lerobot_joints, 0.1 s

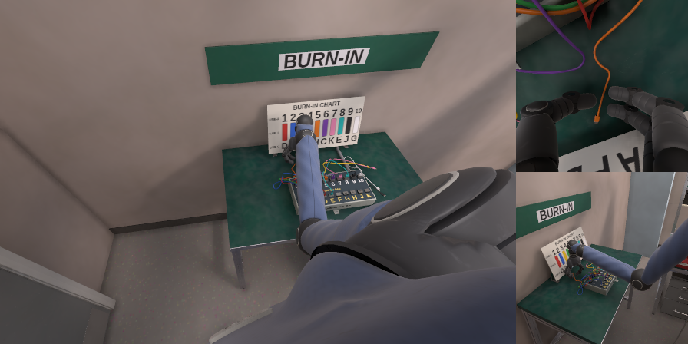R joints 19 13 36 77 0 -99 -73, 691 -696 22, 2 1 -100, 81 58 2, 16, tips 0 -20 159, 15 19 160, -15 19 160. Torso joints 943. Base. Head -35 50. Camera 119 -52 954, 52 -36 -77, -57 -82 0
{"j1.pos": 18.8, "j2.pos": 12.6, "j3.pos": 35.9, "j4.pos": 77.0, "j5.pos": -0.5, "j6.pos": -98.6, "j7.pos": -73.0, "grip.pos": 11, "thumb_x.pos": 0.0, "thumb_y.pos": -20.0, "thumb_z.pos": 158.8, "index_x.pos": 15.2, "index_y.pos": 18.8, "index_z.pos": 160.1, "middle_x.pos": -15.2, "middle_y.pos": 18.8, "middle_z.pos": 160.1, "t1.pos": 943.0, "forward.pos": 0.0, "left.pos": 0.0, "turn_left.pos": 0.0, "pan.pos": -34.9, "tilt.pos": 50.1}

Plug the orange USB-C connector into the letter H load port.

{"j1.pos": 18.7, "j2.pos": 12.6, "j3.pos": 35.8, "j4.pos": 76.9, "j5.pos": -0.2, "j6.pos": -98.5, "j7.pos": -72.6, "grip.pos": 11, "thumb_x.pos": 0.0, "thumb_y.pos": -21.0, "thumb_z.pos": 158.2, "index_x.pos": 15.2, "index_y.pos": 18.7, "index_z.pos": 160.1, "middle_x.pos": -15.2, "middle_y.pos": 18.6, "middle_z.pos": 160.2, "t1.pos": 943.0, "forward.pos": 0.0, "left.pos": 0.0, "turn_left.pos": 0.0, "pan.pos": -34.8, "tilt.pos": 50.0}
